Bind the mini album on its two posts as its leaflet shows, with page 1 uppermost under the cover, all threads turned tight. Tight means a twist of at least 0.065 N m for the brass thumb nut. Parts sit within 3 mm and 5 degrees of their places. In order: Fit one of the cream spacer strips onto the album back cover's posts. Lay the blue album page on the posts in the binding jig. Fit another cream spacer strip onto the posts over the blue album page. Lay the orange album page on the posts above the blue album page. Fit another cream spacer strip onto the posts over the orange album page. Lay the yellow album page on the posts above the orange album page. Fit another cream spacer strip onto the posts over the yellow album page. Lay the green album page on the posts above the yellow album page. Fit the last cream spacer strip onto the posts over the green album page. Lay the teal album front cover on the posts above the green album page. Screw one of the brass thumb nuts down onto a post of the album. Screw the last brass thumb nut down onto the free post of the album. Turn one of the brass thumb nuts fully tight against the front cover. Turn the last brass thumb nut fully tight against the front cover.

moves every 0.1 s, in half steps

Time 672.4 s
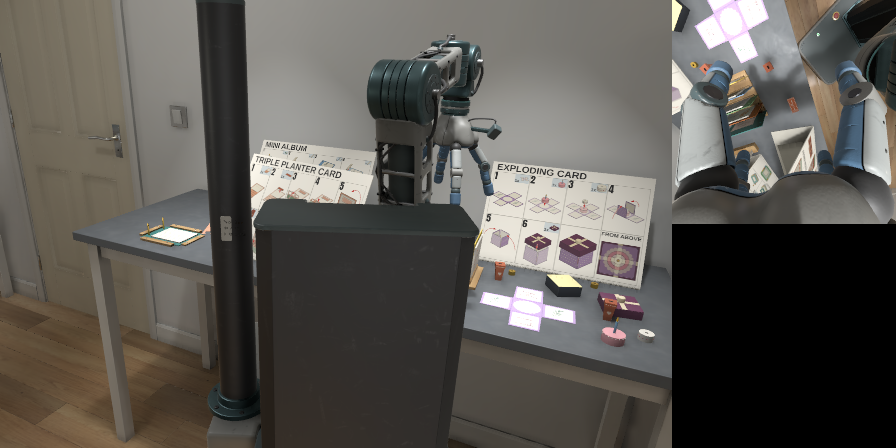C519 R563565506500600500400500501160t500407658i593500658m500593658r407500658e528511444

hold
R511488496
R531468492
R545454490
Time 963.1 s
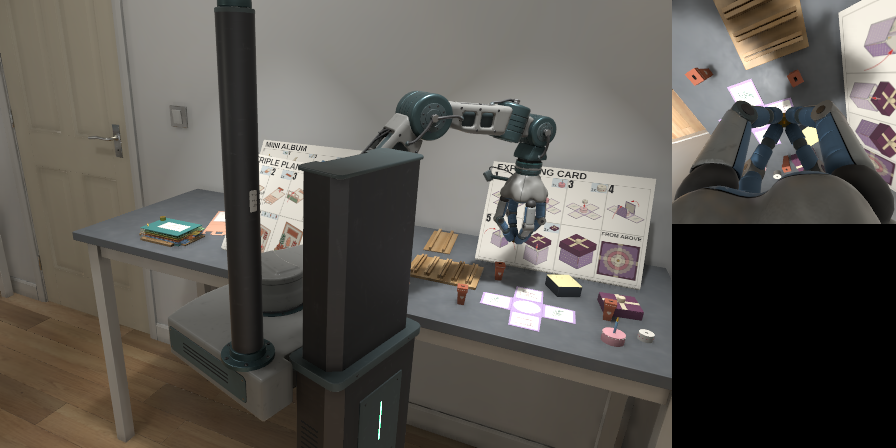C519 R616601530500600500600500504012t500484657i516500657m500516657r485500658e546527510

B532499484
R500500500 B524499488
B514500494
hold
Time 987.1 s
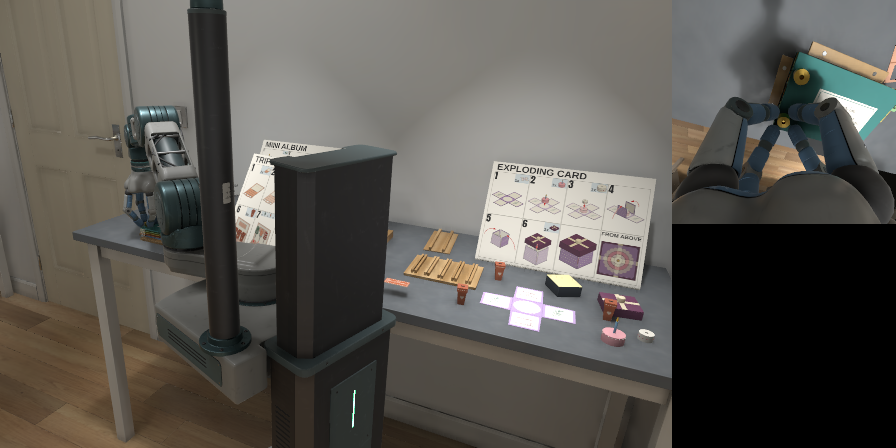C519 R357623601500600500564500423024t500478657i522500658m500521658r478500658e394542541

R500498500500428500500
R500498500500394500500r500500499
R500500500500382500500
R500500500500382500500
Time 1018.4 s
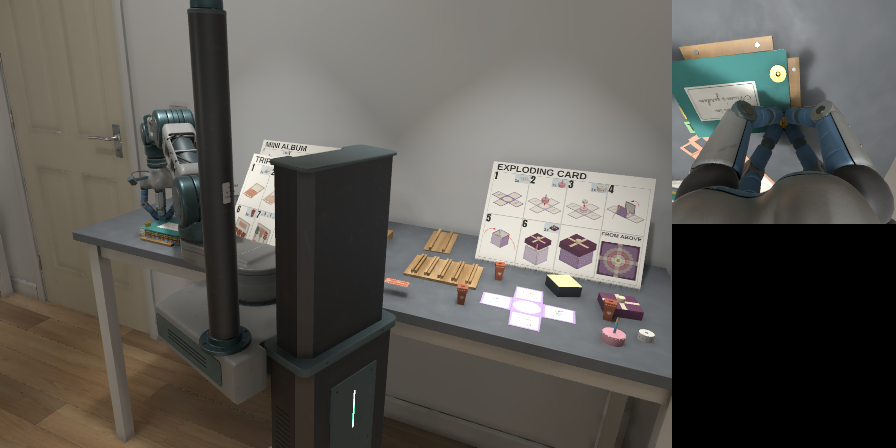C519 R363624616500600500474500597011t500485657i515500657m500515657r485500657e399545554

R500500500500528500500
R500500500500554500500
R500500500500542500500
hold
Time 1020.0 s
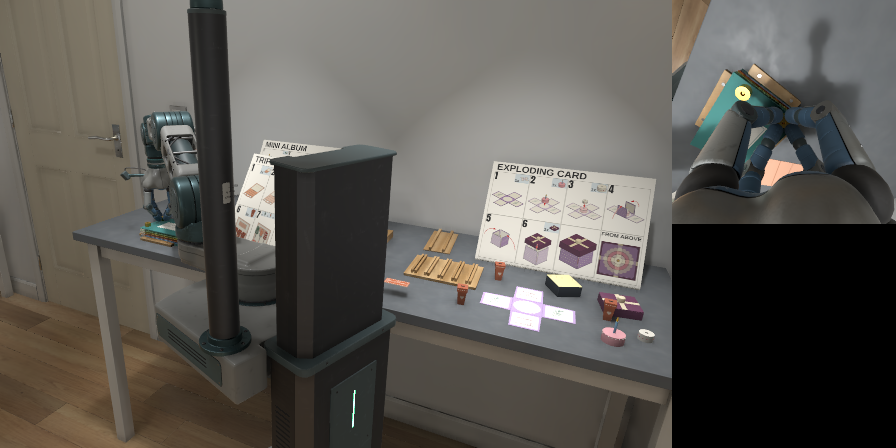C519 R363624616500600500550500587011t500485657i515500657m500515657r485500657e398547554

hold
hold
R500500500501530502500
R500500500500554500500
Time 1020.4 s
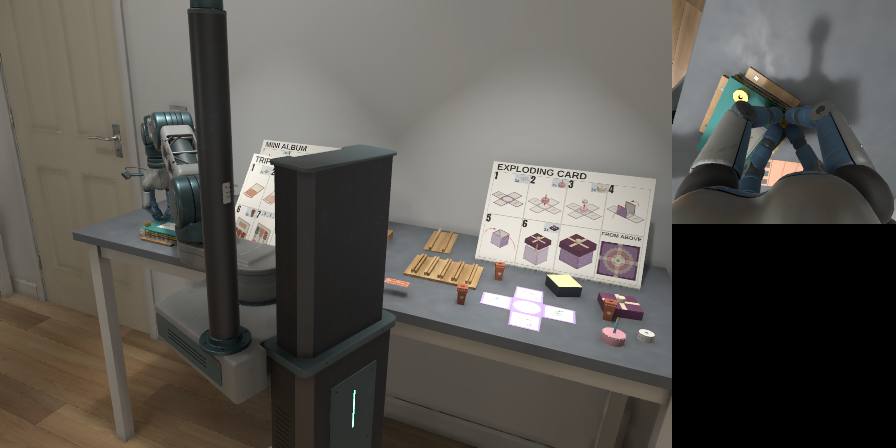C519 R363624616500600500561500579011t500485657i515500657m500515657r485500657e398546554

R500500500500542500500
hold
hold
hold
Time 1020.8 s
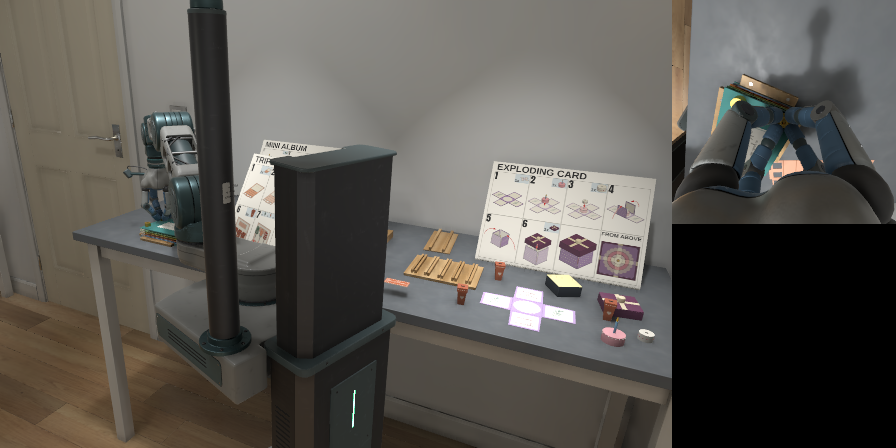C519 R363624616500600500571500571011t500485657i515500656m500515657r485500657e398547554

R500500500500546500500e496510495
R500500500500586500500t500510495i484499491m499483491r517499491
R500500500500566500500
R500500500500526500500
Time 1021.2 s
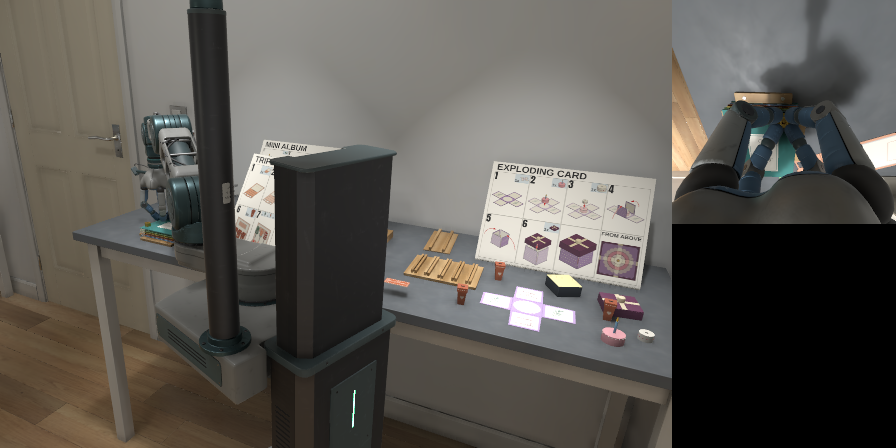C519 R363624616500600500593500537011t500485657i515500656m500515657r485500657e398548553

hold
hold
R498500501500546500500i484499491r517499491
R498500501500586500500i484499491r517499491
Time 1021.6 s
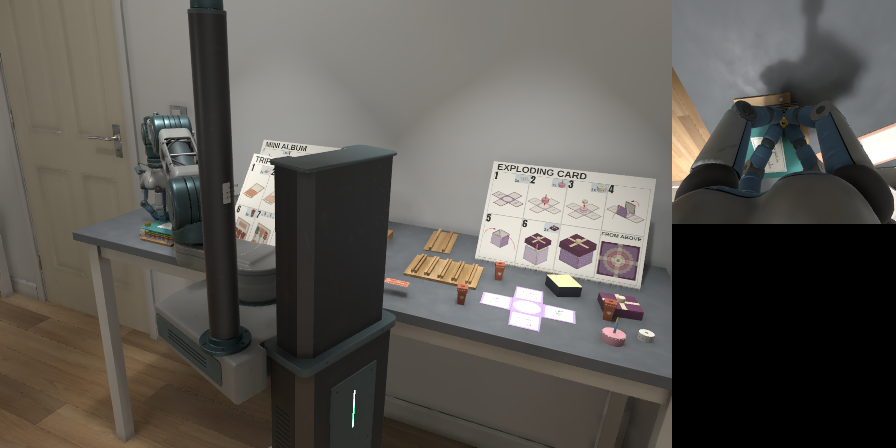C519 R363624616500600500599500515011t500485657i515500656m500515657r485500657e398549553

R500500500500566500500i484499491r517499490
R500500500500526500500i484499491m499483490r517499490
Ri484499491m499483490r517499490
Ri484499491m499483490r516499491
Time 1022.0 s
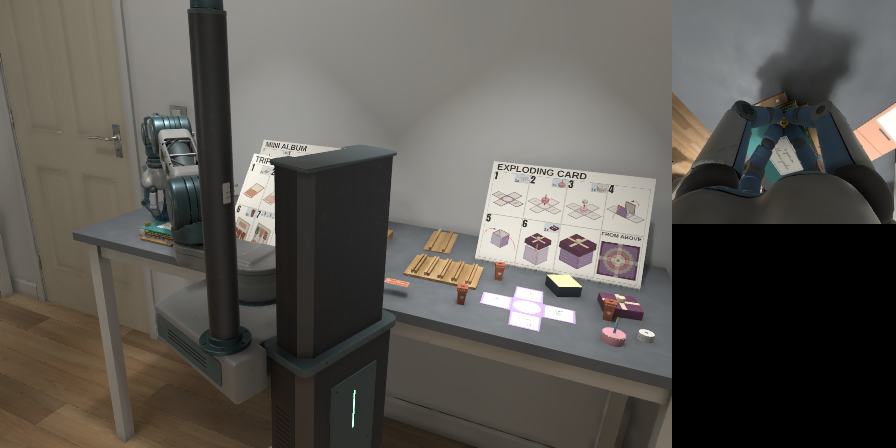C519 R363624616500600500600500495011t500485657i515500657m500515657r485500657e397549553

Ri484499491r516499491
R500500500500518500500i484499491r516499491
R500500500500560500500i484499491r517499491
R500500500500580500500i484499491m499483491r516499491
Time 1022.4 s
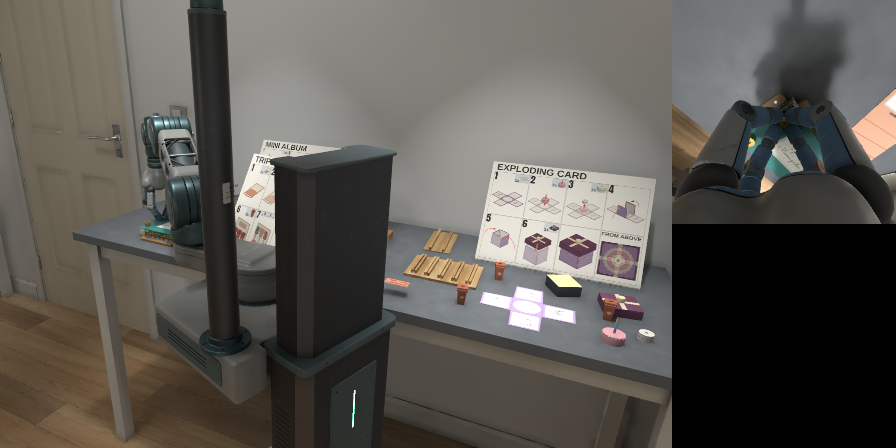C519 R363624616500600500595500468011t500485657i515500657m500515657r485500657e397549553

R500500500500552500500i484499491r517499491
Ri483499491m499483490r517498491
Ri483498491r517498491
Ri483498491r517498491
Rt500509496i486499492m499486492r515499492
Rt500504498i494499497m500494497r506499497
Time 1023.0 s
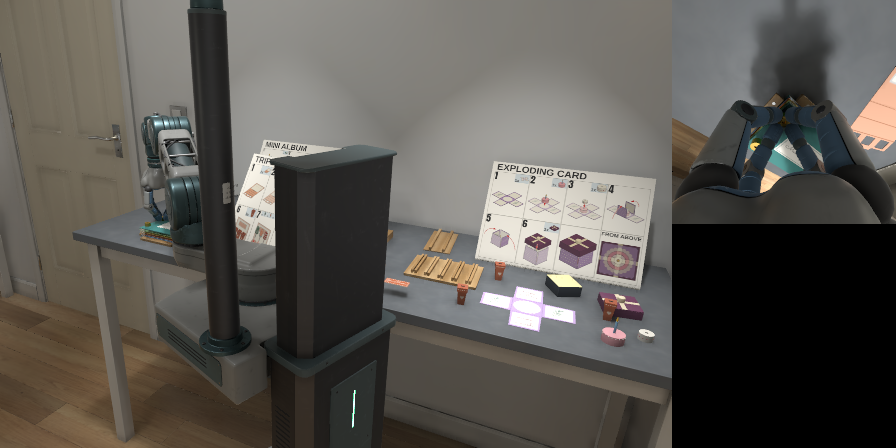C519 R363624616500600500589500455012t500484657i516500657m500515657r485500657e397550553

Rt500499500i501500500m500501500r499500500
Rt500497500i503500500m500503500r497500500
Rt500495500i504500500m500504500r495500500
Rt500494500i507500500m500507500r493500500
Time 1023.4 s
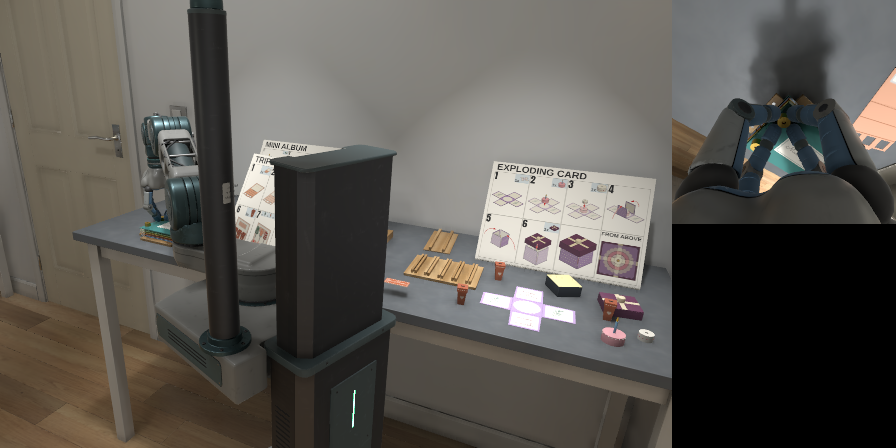C519 R363624616500600500589500455018t500481657i519500657m500518657r481500657e397550553

Ri505500500
hold
hold
R500492500
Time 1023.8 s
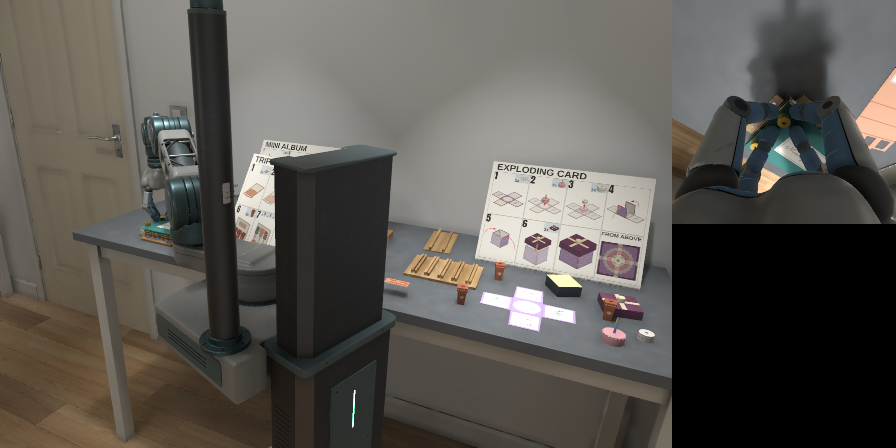C519 R363624616500600500589500455028t500476657i524500657m500524657r476500657e397550553

R499482498500498500500m500501501
R497478493500462500500
R492482484500414500500e496486486
R490488478500388500500e495482480
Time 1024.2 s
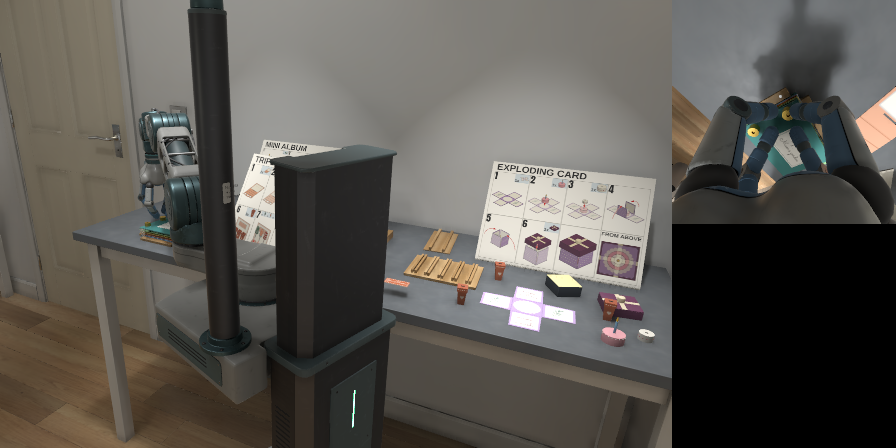C519 R362620613500600500600500494029t500476657i524500657m500525658r476500657e397547551

R491492476500382500500e495482480
R492494477500382500500
R492496477500382500500
R490496478500380500500
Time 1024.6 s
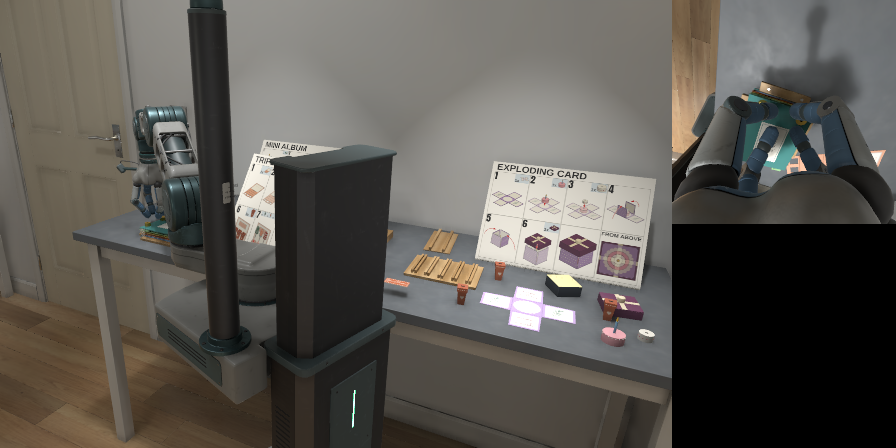C519 R360619609500600500577500564029t500476657i524500657m500525658r476500657e396543547

R490498478500380500500
R490500478500382500500
R490504478500382500500
R492504477500382500500
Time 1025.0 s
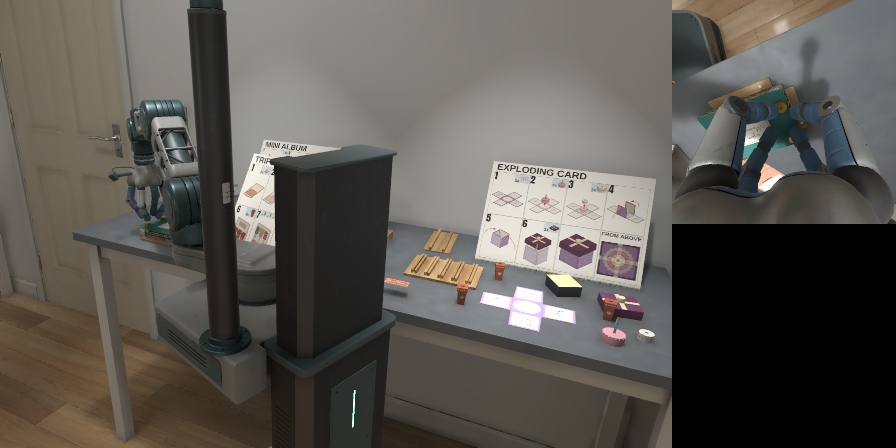C519 R358619604500600500489500599029t500476657i524500657m500525658r476500657e396539545

R492504477500382500500
R494504483499380498500
R496506491499384498500e497500499
R500512500500420500500
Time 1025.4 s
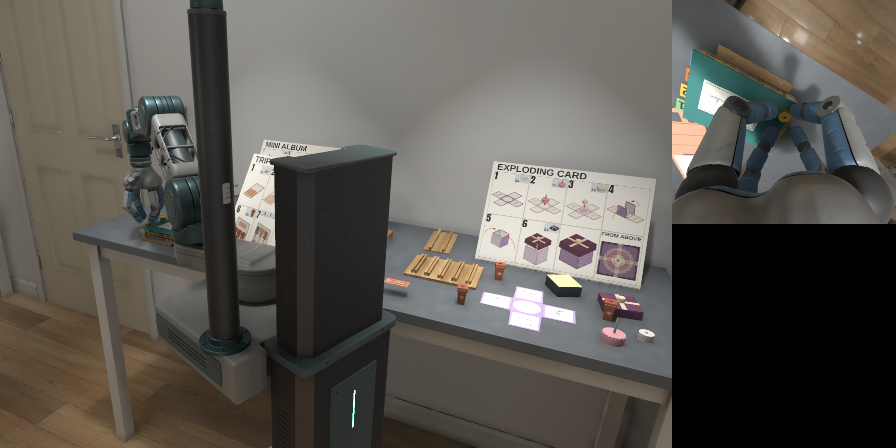C519 R357621601500600500419500559029t500476657i524500657m500525658r476500657e396536544

R500518500500466500500t500502500i498500500m500497499r503500500
R500518500t500503499i497500499m500495498r504500499
R500514500t500502500i499500501m500497500r502500500
R500508500t500504500i496500500m500496500r504500500
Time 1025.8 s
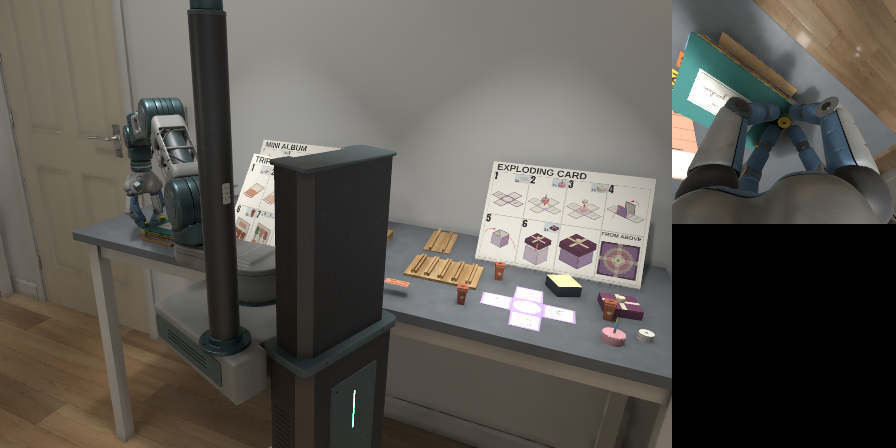C519 R357624601500600500415500553023t500479657i522500657m500521657r479500657e396537544

Ri497500501m500497501
Rt500504500i495500500m500496500r504500500
Rt500504500i495500500m500495500r504500500
Rt500504500i495500500m500495500r504500500
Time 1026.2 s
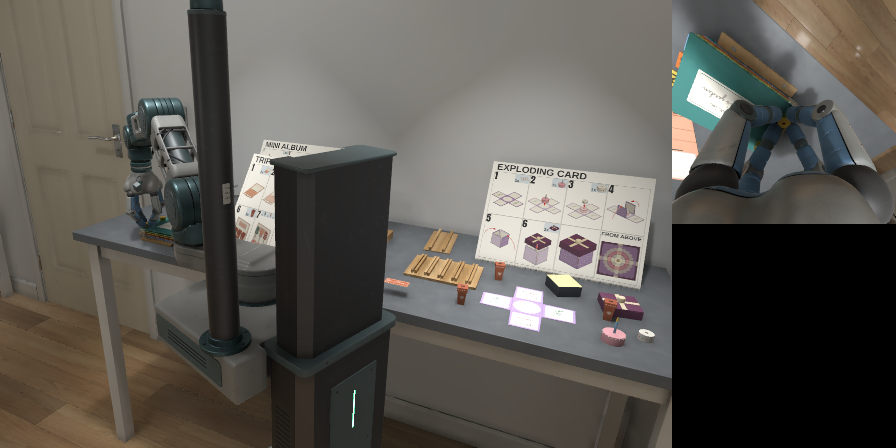C519 R357624601500600500415500553015t500483657i517500657m500517658r483500657e396538544

Rt500505500i495500500m500500499r502500500
Rt500503498i495500497m500495497r504500497
Rt500507496i489500494m500487493r512500494
Rt500510494i483500490m500481490r518500490
Rt500510494i483500490
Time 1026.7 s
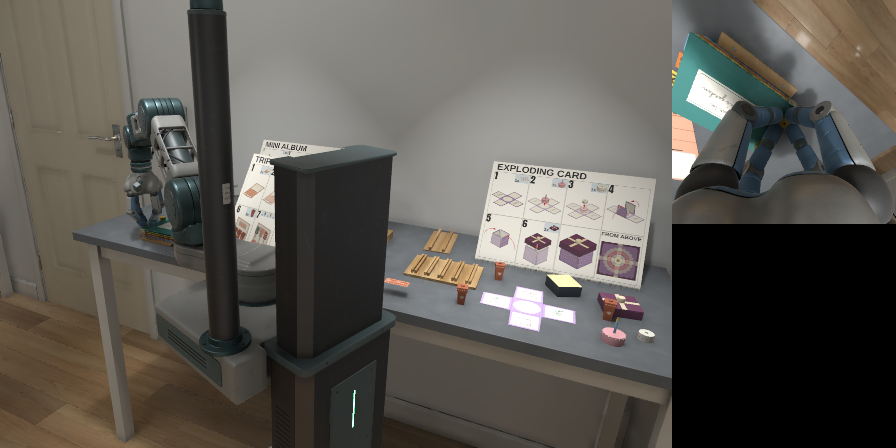C519 R357624601500600500415500553012t500485657i515500657m500516657r484500657e396538544

hold
hold
Ri484500491
hold
hold
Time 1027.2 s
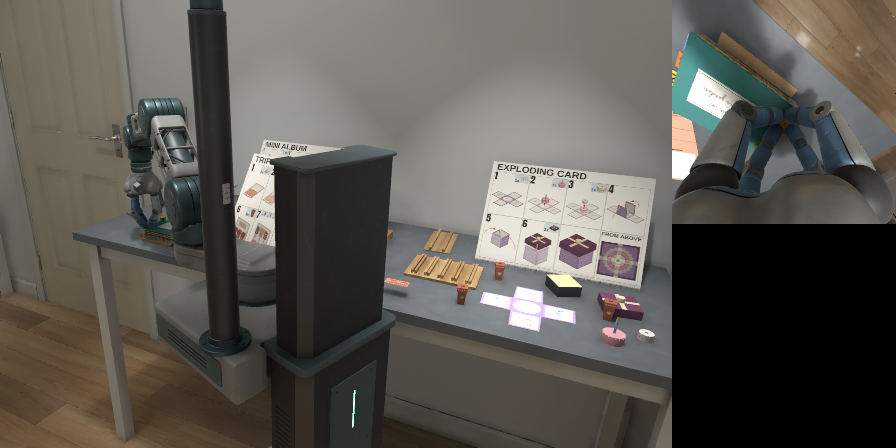C519 R357624601500600500415500553011t500485656i515500657m500516657r484500657e396538544

R500500500500538500500
R500500500500572500500
R500500500500556500500
hold
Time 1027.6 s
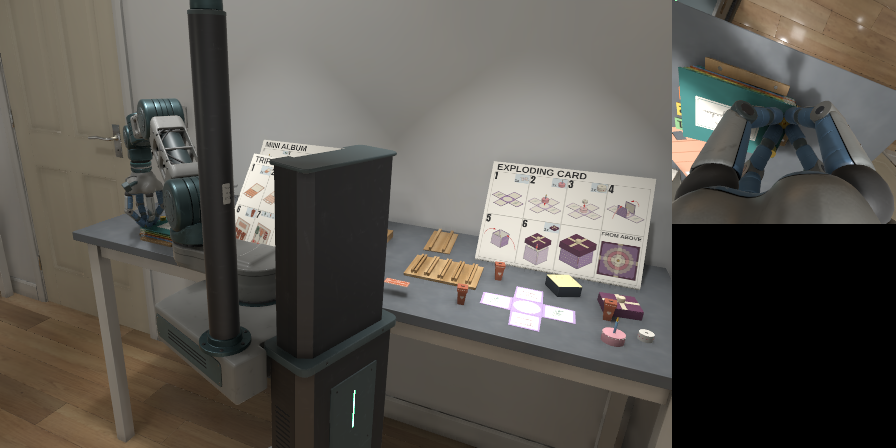C519 R357624601500600500437500578011t500485656i515500657m500516657r484500657e395538544

hold
hold
R500500500498546501500
R500500500500586500500
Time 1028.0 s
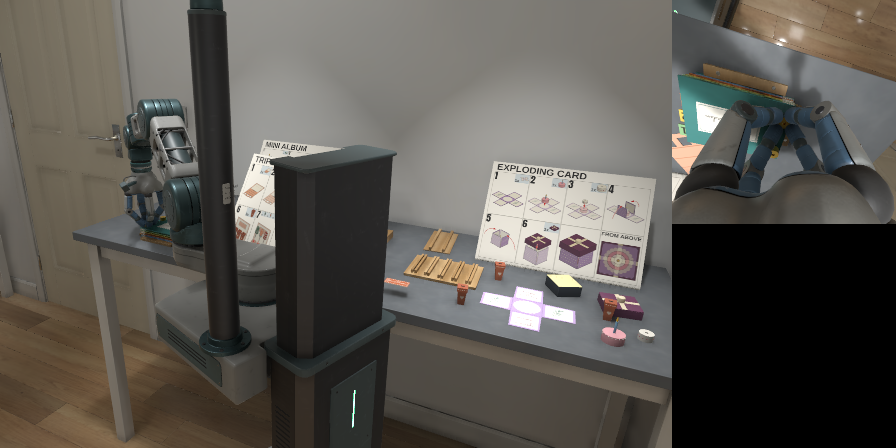C519 R357624601500600500448500586011t500485656i515500657m500516657r484500657e395538544

R499500498500568500500
hold
hold
R500500500500500500500
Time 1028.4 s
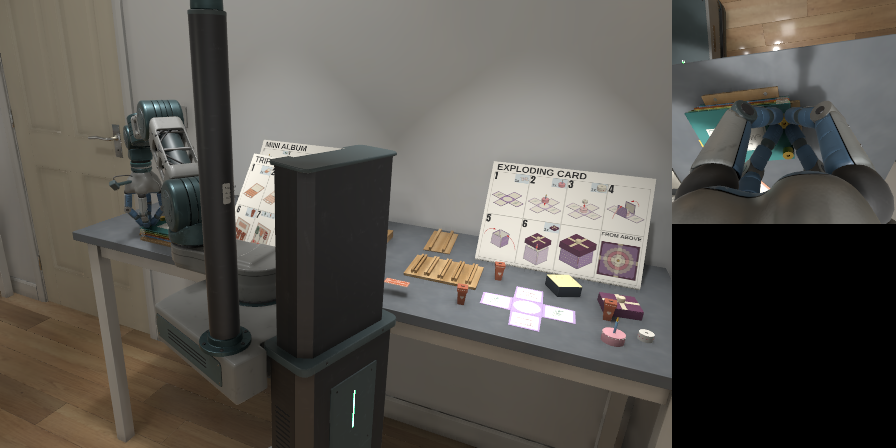C519 R357624601500600500476500597011t500485656i515500657m500516657r484500657e395539544

hold
R500500500500526500500
R500500500500570500500
R498500501500576500500
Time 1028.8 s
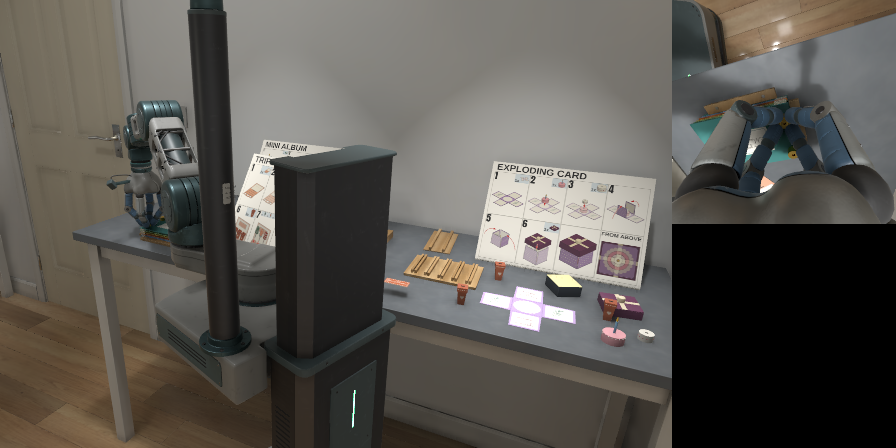C519 R357624601500600500489500599011t500485656i515500657m500516657r484500657e395539543

R500500500500544500500
hold
hold
hold
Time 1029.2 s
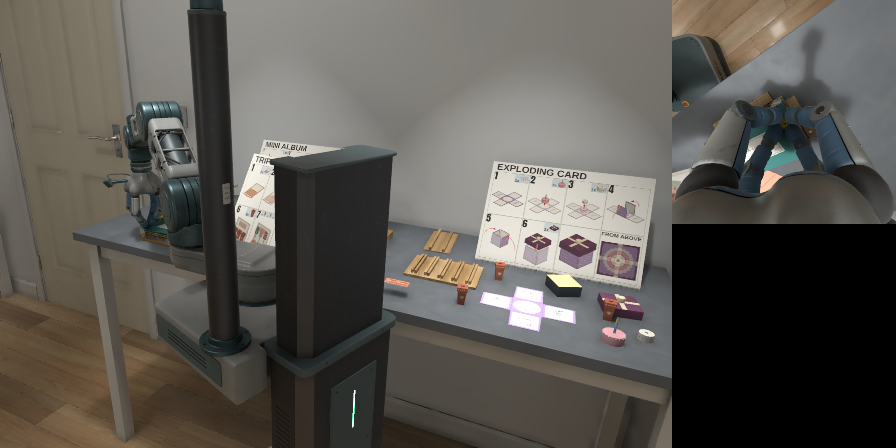C519 R357624601500600500518500598011t500485656i515500657m500516657r484500657e395539543

R500500500500546500500
R498500501500586500500
R498500501500566500500
R500500500500526500500
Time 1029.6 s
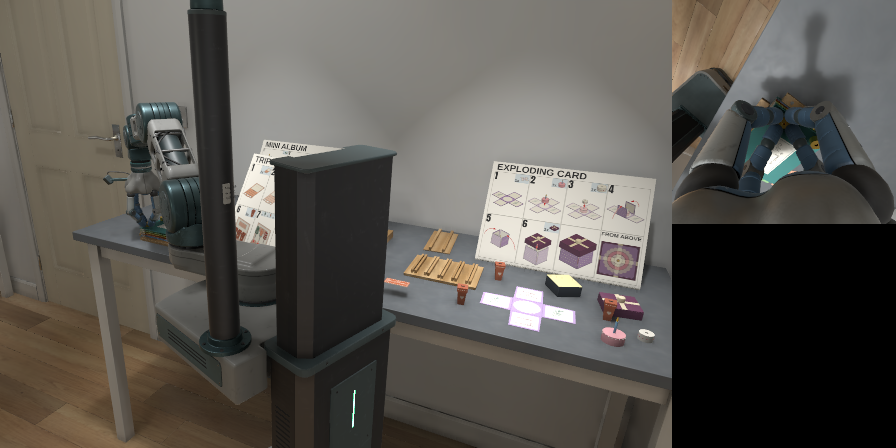C519 R356624601500600500554500584011t500485656i515500657m500516657r484500657e394540543

hold
hold
hold
hold
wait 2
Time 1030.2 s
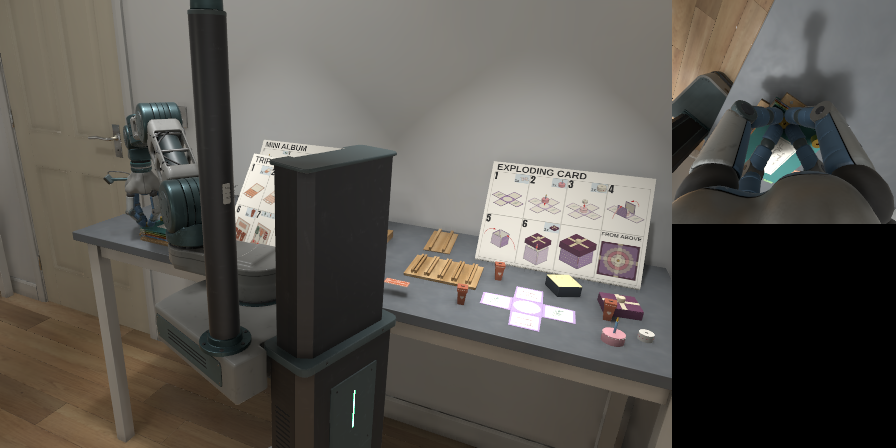C519 R357624601500600500556500583011t500485656i515500657m500516657r484500657e394540543

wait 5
Rt500509496m499483491
hold
hold
hold
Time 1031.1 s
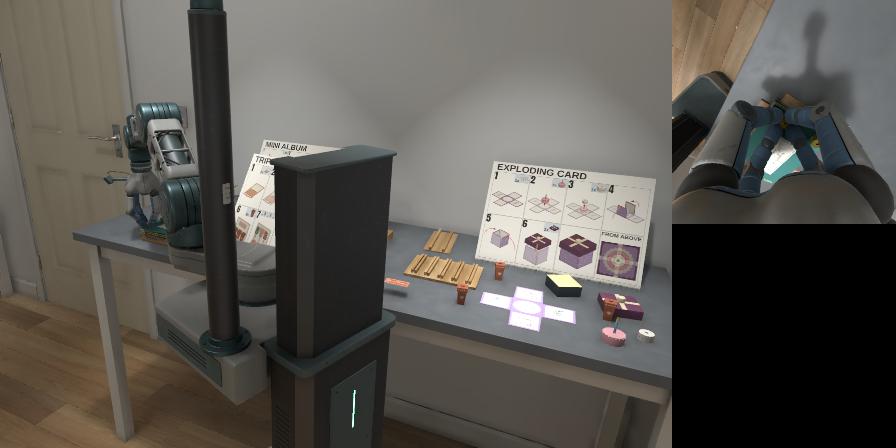C519 R357624601500600500556500583011t500485656i515500657m500516657r484500657e394540543

hold
hold
hold
hold
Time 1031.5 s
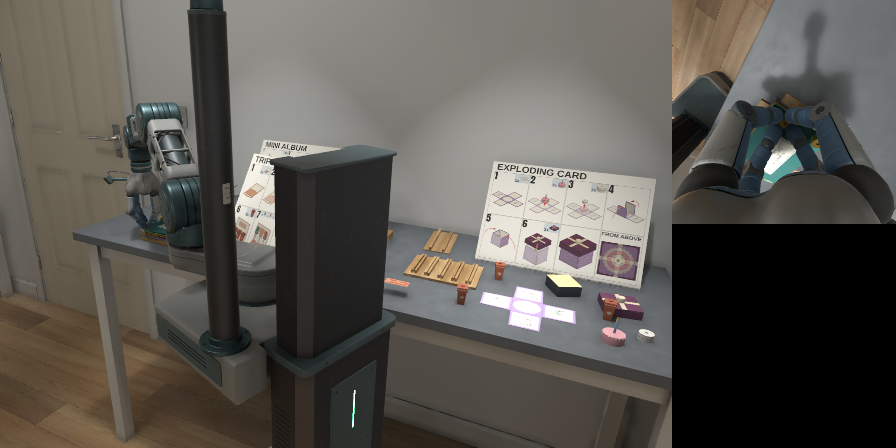C519 R357624601500600500556500583011t500485656i515500657m500516657r484500657e394540543

Rt500507497i486501493m499486493r514501493
Rt500503499i495500498m500495498r505500498
Rt500499500i501500500m500501500r499500500
Rt500497500i503500500m500503500r497500500
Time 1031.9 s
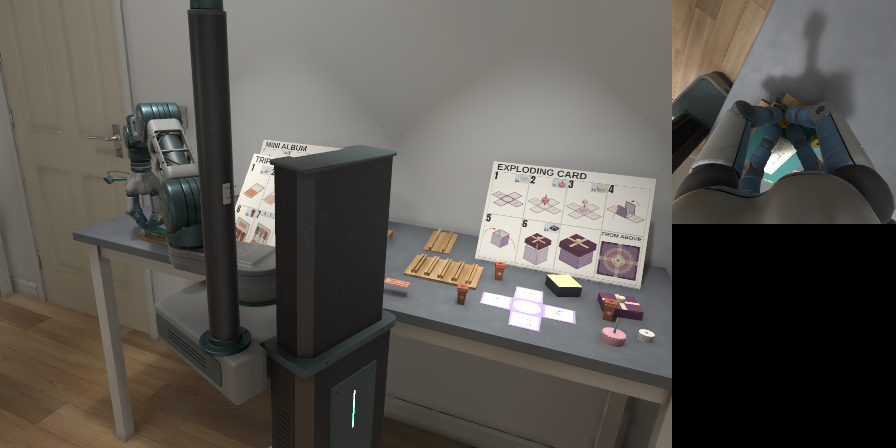C519 R356624601500600500556500583013t500484657i516500657m500517657r483500657e394540543

R500500500t500495500i505500500m500505500r495500500
Rt500491500i509500500m500508500r492500500
Rt500493500
Ri505500500
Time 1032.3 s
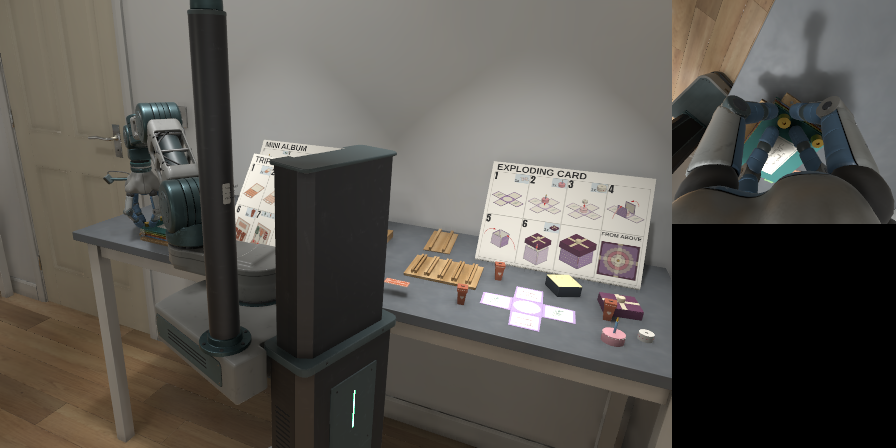C519 R356624601500600500556500583030t500475657i524500657m500524657r476500657e394540543

R500498500t500495500i505500500m500506500r495500500
R501484497t500486500i515500500m500515500r485500500
R504464494
R513440485r490500500e511472475
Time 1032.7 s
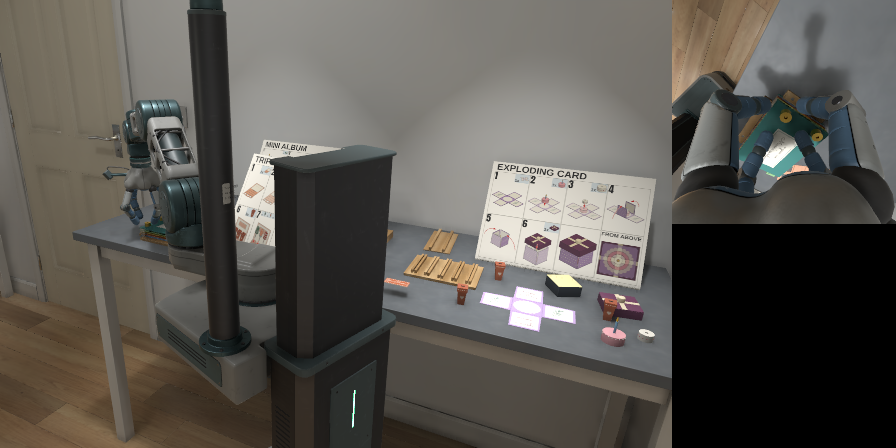C519 R357619600500600500556500583055t500463657i537500657m500537657r463500657e395538542

R522422476e518460463
R529416467e522452457
R530420466e524454458
R527438472e520466467
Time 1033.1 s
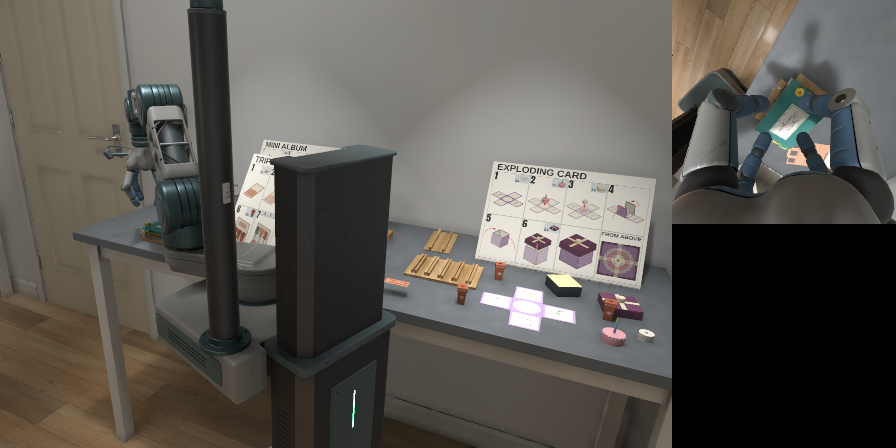C519 R362604594500600500556500583059t500461657i540500657m500539657r461500657e399529533

R519456480
R511476490
hold
R500500500
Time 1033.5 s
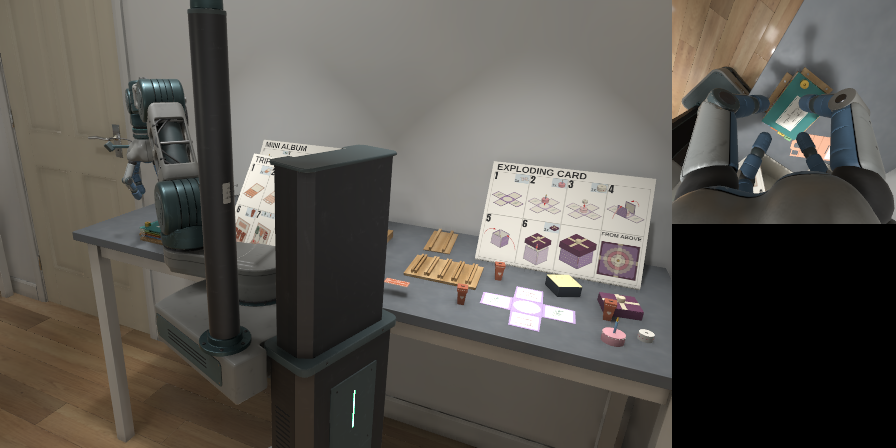C519 R365598592500600500556500583059t500461657i540500657m500539657r461500657e401526530

hold
hold
hold
hold
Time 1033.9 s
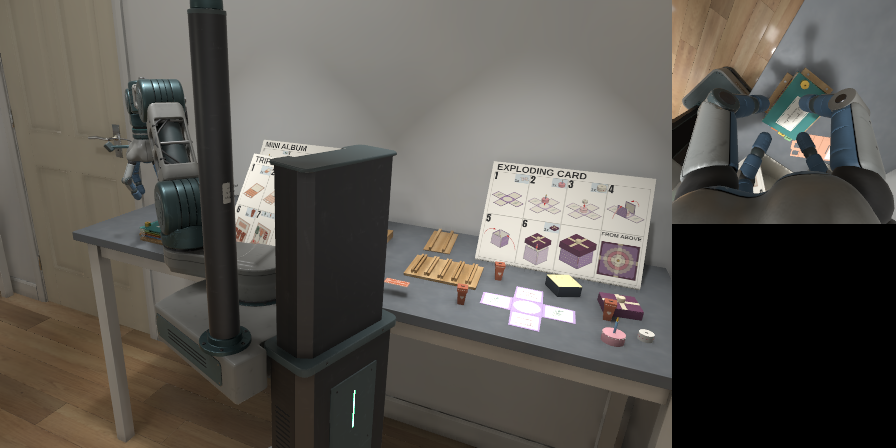C519 R365598592500600500556500583059t500461657i540500657m500539657r461500657e401526530

hold
hold
hold
hold
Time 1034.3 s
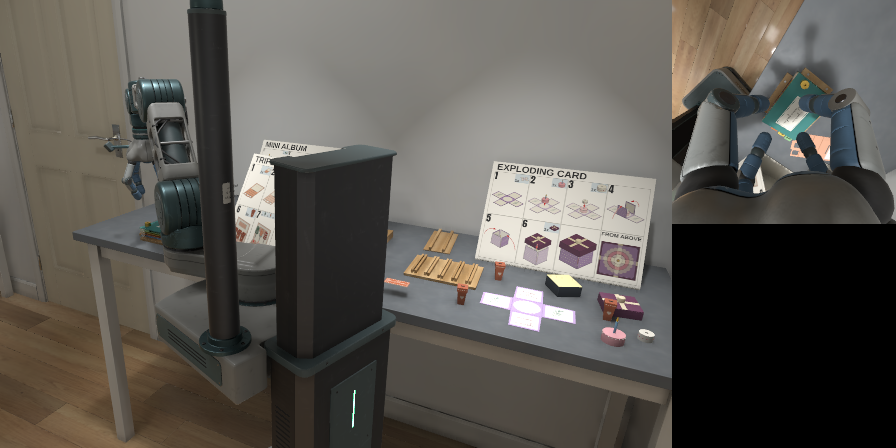C519 R365598592500600500556500583059t500461657i540500657m500539657r461500657e401526530

done
